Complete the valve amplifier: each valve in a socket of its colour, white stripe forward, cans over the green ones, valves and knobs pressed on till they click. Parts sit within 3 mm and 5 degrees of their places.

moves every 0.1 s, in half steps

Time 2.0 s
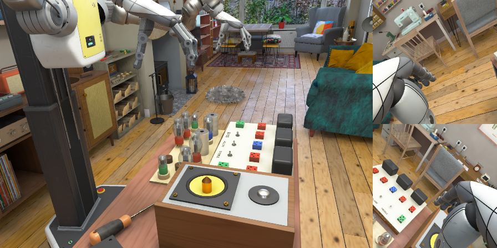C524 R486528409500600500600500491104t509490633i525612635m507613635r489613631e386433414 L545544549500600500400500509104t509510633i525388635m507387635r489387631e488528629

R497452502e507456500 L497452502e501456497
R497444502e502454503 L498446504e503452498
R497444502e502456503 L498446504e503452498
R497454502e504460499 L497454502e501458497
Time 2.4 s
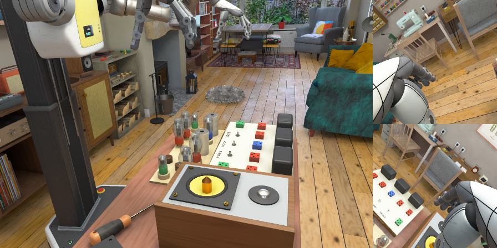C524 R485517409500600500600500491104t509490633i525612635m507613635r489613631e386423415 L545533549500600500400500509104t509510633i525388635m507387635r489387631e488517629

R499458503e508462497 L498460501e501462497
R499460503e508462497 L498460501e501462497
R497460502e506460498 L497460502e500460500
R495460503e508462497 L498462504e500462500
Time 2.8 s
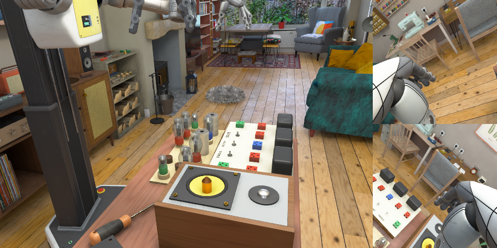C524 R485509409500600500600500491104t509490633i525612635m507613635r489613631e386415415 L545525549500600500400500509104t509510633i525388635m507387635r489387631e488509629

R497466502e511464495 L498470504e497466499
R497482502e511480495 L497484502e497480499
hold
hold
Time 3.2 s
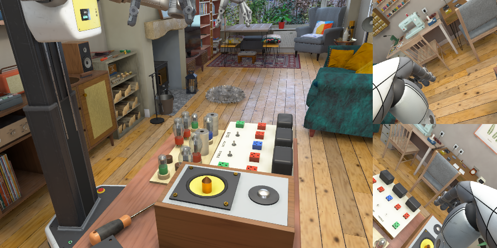C524 R485506409500600500600500491104t509490633i525612635m507613635r489613631e387410414 L544522549500600500400500509104t509510633i525388635m507387635r489387631e488504629

hold
hold
hold
hold
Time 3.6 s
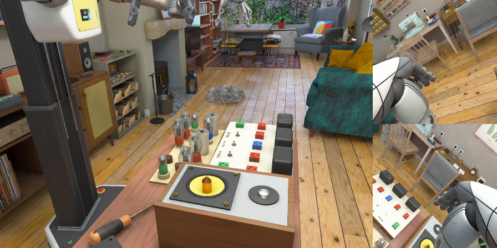C524 R485506409500600500600500491104t509490633i525612635m507613635r489613631e386410414 L544522549500600500400500509104t509510633i525388635m507387635r489387631e488504629

Rr499483501
Rr499454491
Ri501500500r500435460
Rr501454443
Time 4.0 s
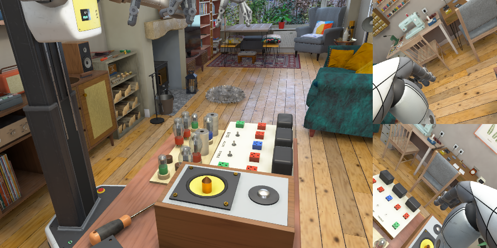C524 R485506409500600500600500491104t509490633i525612635m507613635r488561617e386410414 L545522549500600500400500509104t509510633i525388635m507387635r489387631e488504629

Rr502482455
hold
Rr500500494
Rr500500498
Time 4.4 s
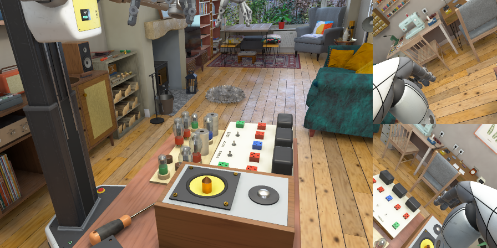C524 R485506409500600500600500491104t509490633i526612635m507613635r489543572e386410414 L545522549500600500400500509104t509510633i525388635m507387635r489387631e488504629

R499496503
R503494501499498496500
R511492498499496491500
R519490492499492488500
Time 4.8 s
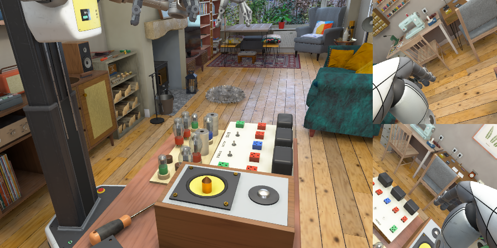C524 R488505409504600500600496493104t509490633i526612635m507613635r489543571e386411412 L545522549500600500400500509104t509510633i525388635m507387635r489387631e488504629

R528486488499490484500e497532468
R535486483497490478500e495540465
R540484480495488475500e493552458
R546482475492488471500e493566451
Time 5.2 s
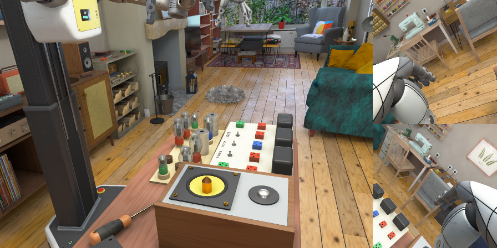C524 R497502404520598498598480503104t509490633i526612635m507613635r489543571e383420405 L545522549500600500400500509104t509510633i525388635m507387635r489387631e488504629

R550482470493490468500e497576446
R556486464490490468500e501588446
R558492460487492467500e507598447
R561500458483496468500
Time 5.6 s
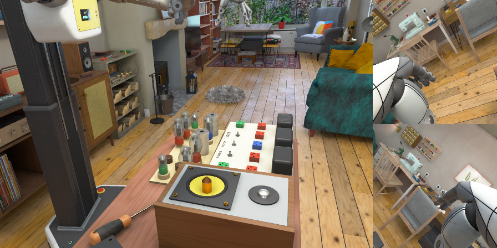C524 R511500395542590493590459512104t509490633i526612635m507613635r489543571e383438394 L545522549500600500400500509104t509510633i525388635m507387635r489387631e488504629

R562510460482500471500
R563522461481502476500
R567534471479502480500e546632471
R571548483478502486500e557638480
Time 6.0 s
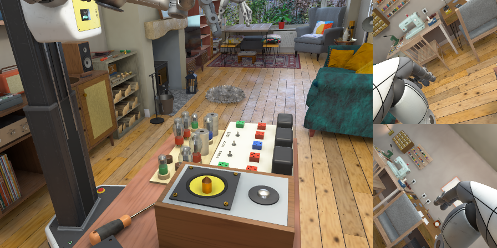C524 R526506386556581480583447518104t509490633i526612635m507613635r489543571e390462386 L545522549500600500400500509104t509510633i525388635m507387635r489387631e488504629

R572562492481504494500e569636491
R579570502481504501500e583632508
R581588508482506512500e595622522
R578598519484506523500e607606536
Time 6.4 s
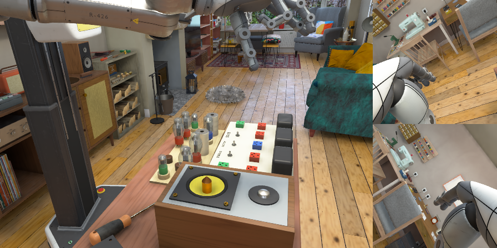C524 R542520385553580470585452522104t509490633i526612635m506613635r489543571e406488387 L545522549500600500400500509104t509510633i525388635m507387635r489387631e488504629

R574610544487500533500e613592548
R567612576489488541500e618576559
R554610604492478549500e618560569
R533600611497474556500e618534572
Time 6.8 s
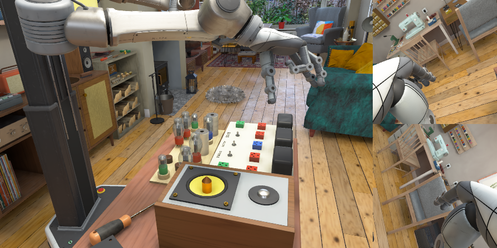C524 R556546398529590467593481531104t509490633i526612635m507613635r489543571e430505398 L545522549500600500400500509104t509510633i525388635m507387635r489387631e488504629

R504580590504478563500e606502566
R472550555510488564500
R452524533516494562500
R444500524520496557500e557460534
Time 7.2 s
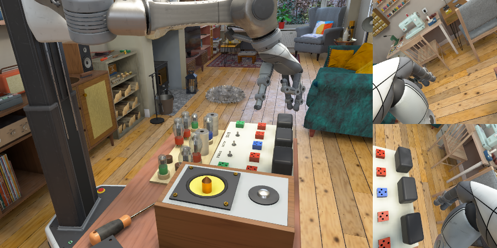C524 R551560413489596475588521543104t509490633i526612635m507613635r489543571e447502408 L545522549500600500400500509104t509510633i525388635m507387635r489387631e488504629

R445484523520496550500e552458530
R450472522519496542500e545460527
R457468525518494536500e536470528
R463466523518494529500e534474525
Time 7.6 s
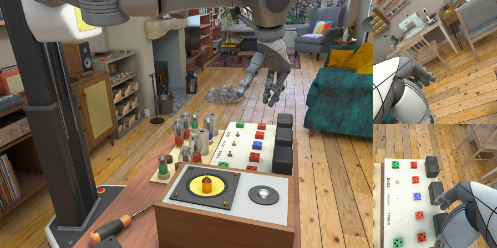C524 R540555419459591488575541552104t509490633i526612635m507613635r489543571e455494412 L545522549500600500400500509104t509510633i525388635m507387635r489387631e488504629

R470468520516494523500e529478524
R477472513511496516500e524482520
R484482509507498510500
R491490504
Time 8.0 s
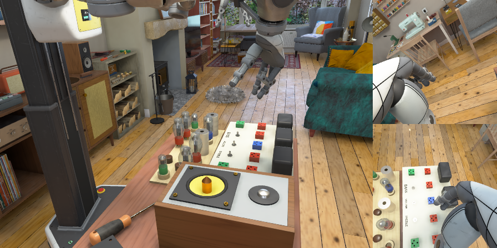C524 R535550422448585494567545559104t509490633i526612635m507613635r489543571e458490414 L545522549500600500400500509104t509510633i525388635m507387635r489387631e488504629

hold
hold
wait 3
R496496505
R495494506
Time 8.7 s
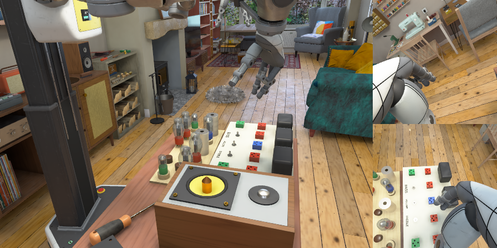C524 R534550422448585495568545558104t509490633i526612635m506613635r489543571e458490413 L545522549500600500400500509104t509510633i525388635m507387635r489387631e488504629

hold
hold
hold
R477492513499502496500t501505501i500497501m500497500 L499498523
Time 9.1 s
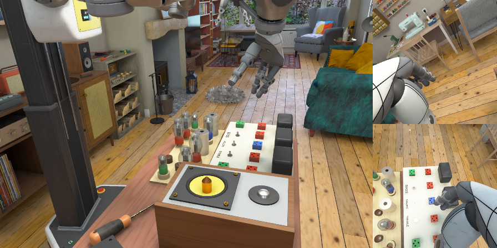C524 R534549423448586495568545558104t509490633i526612635m506613635r489543571e457490413 L545522549500600500400500509104t509510633i525388635m507387635r489387631e488504629

R455486526498504487500t501508501i500493501m500494500 L500498546
R430490539498506480500t502510500i500490500m500491500 L500496568
R414500547499508477500t502510500i500490499m500490500 L499498580
R410518550500510476500t502510500i500491499m500489500 L502498569
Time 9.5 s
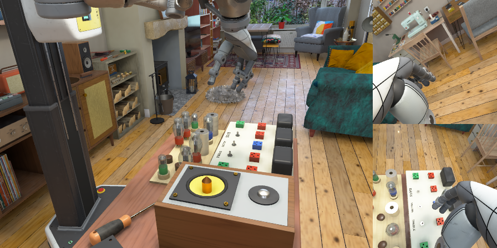C524 R520549431462592494577535554081t511503634i526599635m506601635r489543571e438490399 L545522563500600500400500509104t509510633i525388635m506387635r489387631e483504639

R415534549502510474500t502510500i500491500m500489500 L503500547
R426552544503510476500t502510500i500491500m500489500e413504462 L502500520
R436566537503508476500t501504500m500495500e430516475
R447580529502508474500t501503500i500495500m500495500
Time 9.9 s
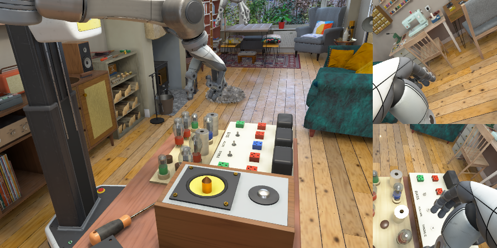C524 R506562440480598497585519548061t512513634i526589635m506590635r489543571e419491390 L546522567500600500400500509104t509510633i525388635m507387635r489387631e481504644

R459588521504510473500t500503500i500498500m500498500
R470584516503508476500t501512499i499494500m500494499r500500497
R480578509502506479500t500501500i500499500m500498500r499500500
R489558505503506483500r500500501
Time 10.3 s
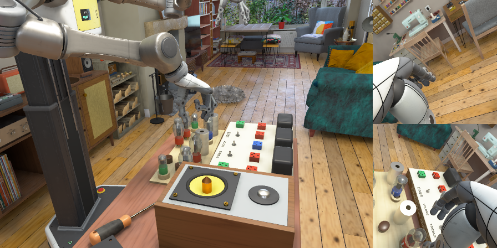C524 R501580443496600499590504543051t513518634i525585635m506586635r489543571e407503390 L546522567500600500400500509104t509510633i525388635m507387635r489387631e481504643

R492538503502504489500
R497518502 L499498503
hold
R498498501
hold
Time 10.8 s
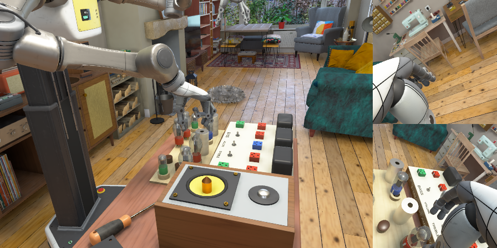C524 R501583443499600500591501542055t513515634i526586635m506586635r489543572e404509391 L546522567500600500400500509104t509510633i525388635m507387635r489387631e481504643

hold
hold
L495498503
R500498500
L496498505
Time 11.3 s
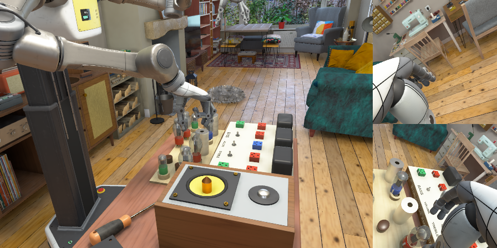C524 R501583443499600500591501542055t513515634i526586635m506586635r489543572e404509391 L546522567500600500400500509104t509510633i525388635m507387635r489387631e481504644

hold
hold
hold
R498518504
R498538504
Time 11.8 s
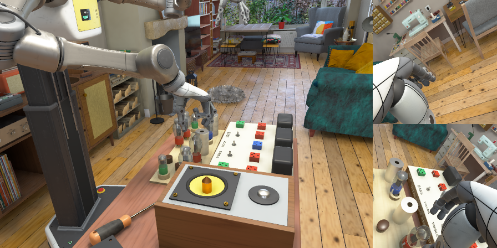C524 R501585442499600500591501542055t513515634i526586635m506586635r489543572e404510391 L546522568500600500400500509104t509510633i525388635m507387635r489387631e481504644

R498550504
R498552501t500502500i500498500m500498500
R498546501t501505500i500495500m500495500
R497536502
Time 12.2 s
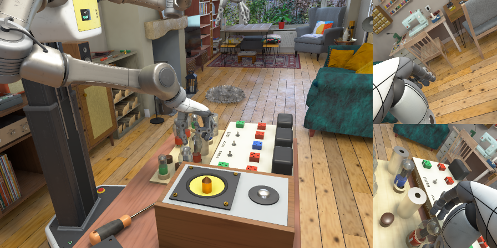C524 R501596443499600500591501542051t513517634i526584635m506584635r489543572e404517394 L546522568500600500400500509104t509510633i525388635m507387635r489387631e481504644

R497518502t501504500i500495500m500495500
Rt501504500i500495500m500495500
R498498501i500495500m500495500
Rt501503500i500495500m501495500
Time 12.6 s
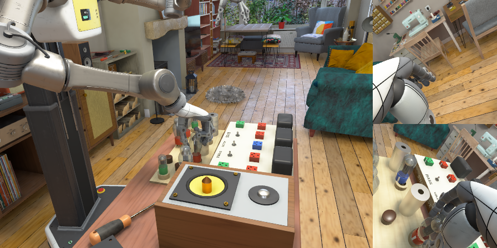C524 R501599443499600500591501542039t514522634i526578635m506577635r489543572e404519395 L546522568500600500400500509104t509510633i525388635m507387635r489387631e481504644

Rt501503500i500495500m501495500
Rt500499500i499500500m500499500
Rt501509498i499497499m499497498r500500499
Rt502519496i499493498m499493497r500500497
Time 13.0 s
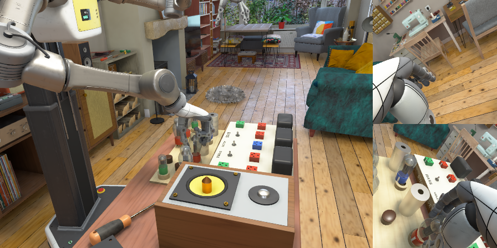C524 R501599443499600500591501542037t514522634i525576635m507575635r489543571e404519395 L546522568500600500400500509104t509510633i525388635m507387635r489387631e481504644

Rt502525494i499489497m500489496
Rt502523494r500500497
R499494503t502523494i499488497m500488496r500500497
R499476503t502523494r500500497
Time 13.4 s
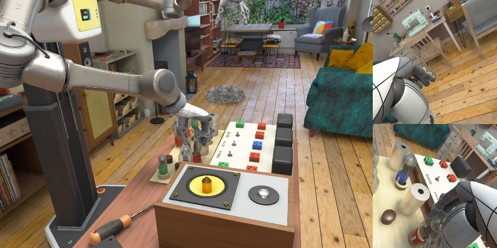C524 R501599443499600500591501542034t514525634i526575635m507575635r489544567e404519395 L546522568500600500400500509104t509510633i525388635m507387635r489387631e481504644

R498452501t502523494r500500497
R506428498t502523494r500501497
R518410495500502500500t502523494r500501497
R538408488t502523494r500501497
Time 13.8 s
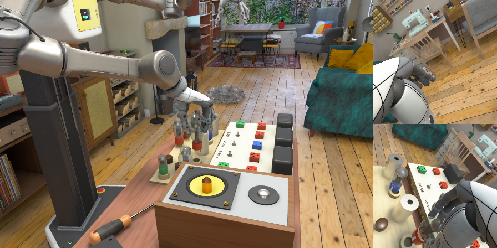C524 R503585442500600500591500542034t514525634i526575635m507575635r489544563e405510391 L546522568500600500400500509104t509510633i525388635m507387635r489387631e481504644

R556416483t502523494
R575434478t502523494r500501498
R586450473t502523494
R592464471t502523494r500502499
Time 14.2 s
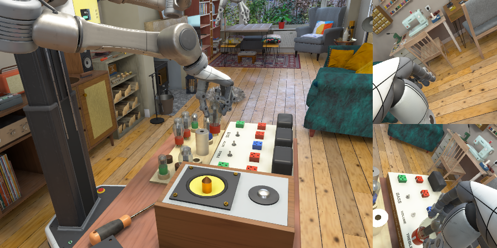C524 R519571437499600500591501542034t514525634i526575635m507575635r489546561e417502392 L546522568500600500400500509104t509510633i525388635m507387635r489387631e481504644

R593476470t502523494
R589486470t502523494
R581492473t502523494
R560500481t502523494
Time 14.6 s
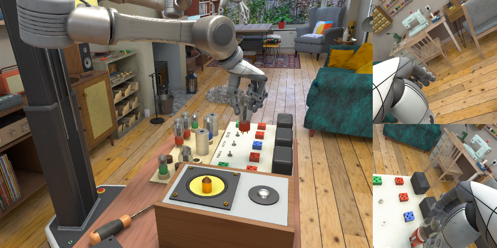C524 R539568429499600501591501542034t514525634i526575635m507575635r489547560e432502398 L546522567500600500400500509104t509510633i525388635m507387635r489387631e481504644

R536504489t501523494
R514502495t501523494
R502498499t501523494
Rt501523494
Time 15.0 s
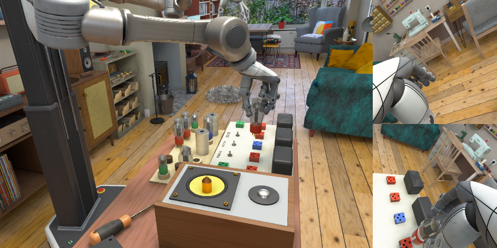C524 R544568428499600500591501542034t514525634i526575635m507575635r489547560e436503400 L546522568500600500400500509104t509510633i525388635m507387635r489387631e481504644

R497498502499502498500t501523494
Rt501523494
Rt501523494
R498500501t501523494
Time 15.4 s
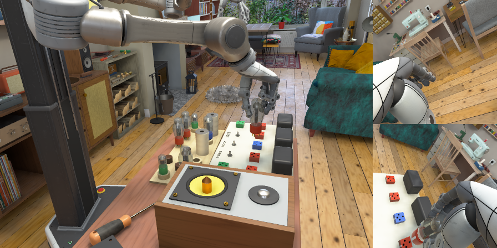C524 R544569428500600500591500541034t514525634i526575635m507575635r489547560e436503400 L546522568500600500400500509104t509510633i525388635m507387635r489387631e481504644

R499514503t501523494
R499532503t501523494
R499550503t501523494
R498558504t501523494
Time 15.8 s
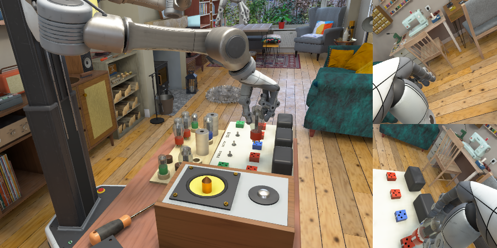C524 R544574428500600500591500541034t514525634i526575635m507575635r489547560e436507402 L546522568500600500400500509104t509510633i525388635m507387635r489387631e481504644

R498548504t501523494
R498534501t501523494
R498522504499498498500t501524494
R497516502t501524494
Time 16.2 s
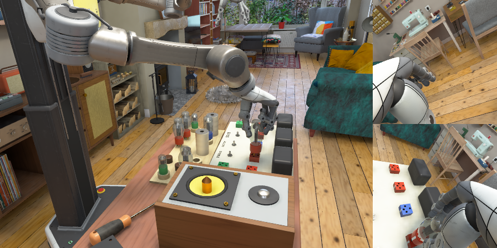C524 R544584428500600500591500541034t514525634i526575635m507575635r489547560e437512405 L546522568500600500400500509104t509510633i525388635m507387635r489387631e481504644

R497512502t501523494
R497514502t501523494
Rt501524494
R498506501t501524494
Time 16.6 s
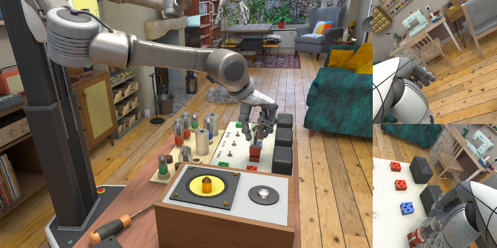C524 R544586428500600499591500542034t514525634i526575635m507575635r489547560e438513405 L546522568500600500400500509104t509510633i525388635m507387635r489387631e481504644

Rt501524494
Rt501524494
Rt501518496i499491498m500491498
R497502502t500506499i500497499m500497499
R497500502t500499500i500501500m500501500e507496503
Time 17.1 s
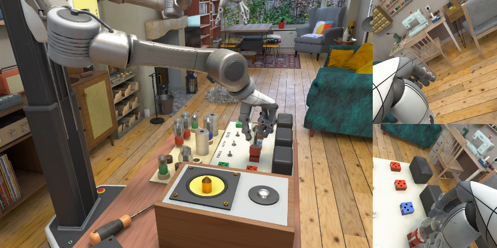C524 R544586428500600499591500542035t514524634i526575635m507575635r489547560e438513405 L546522568500600500400500509104t509510633i525388635m507387635r489387631e481504644

hold
Ri500501500m500501500
Rt500499500i500501500m500501500
R497492502t500498500i500503500m500503500
